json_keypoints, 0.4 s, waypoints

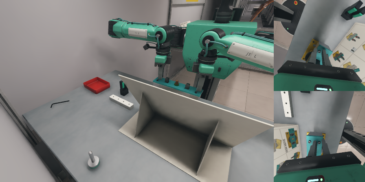R 417 -165 152, -1 0 -100, -97 -26 1, 18. L 418 32 152, 0 0 -100, 94 35 0, 18. Base. Camera 992 120 474, -66 -51 -55, -60 80 -2
{"right": {"points": [417.3, -164.4, 272.1, 435.1, -159.6, 152.0, 398.0, -169.5, 152.2]}, "left": {"points": [417.5, 32.7, 271.9, 435.9, 39.1, 151.9, 399.9, 25.8, 151.8]}, "base": [0.0, 0.0, 0.000]}

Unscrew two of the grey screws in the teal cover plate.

{"right": {"points": [417.8, -164.6, 272.2, 426.9, -162.2, 152.2, 407.2, -167.5, 152.3]}, "left": {"points": [418.1, 32.3, 272.1, 427.6, 35.8, 152.1, 408.5, 28.8, 152.2]}, "base": [-0.1, 0.0, 0.000]}
